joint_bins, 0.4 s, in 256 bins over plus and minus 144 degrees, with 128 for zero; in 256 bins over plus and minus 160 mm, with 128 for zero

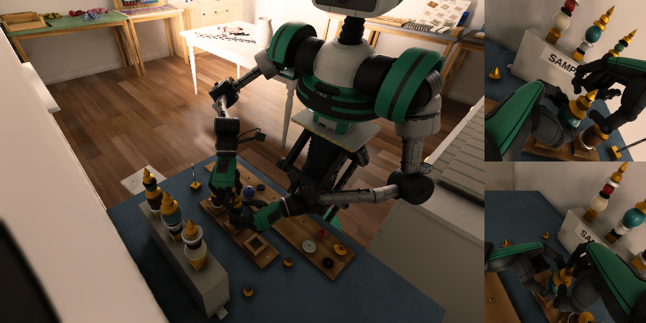R joints 53 32 -58 104 51 -63 34, 494 15 133, -11 23 -97, 87 50 2, 20, tips 17 22 107, 17 72 108, 6 43 74, -10 40 64, -21 38 58. L joints 3 25 -28 109 20 -21 80, 496 19 95, 31 -89 -33, -94 -33 1, 38, tips 15 -16 124, 23 -70 126, 6 -69 125, -10 -43 56, -22 -42 51. Torso joints 294. Base. Camera 797 381 702, -50 -56 -66, -75 66 1

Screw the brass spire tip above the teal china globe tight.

135 119 128 104 158 116 75 54 128 128 128 128 128 128 128 128 128 128 128 129 128 128 129 128 128 128 128 128 128 128 62 128 128 128 128 128 128 128 128 128 128 128 128 128 128 128 128 128 128 128
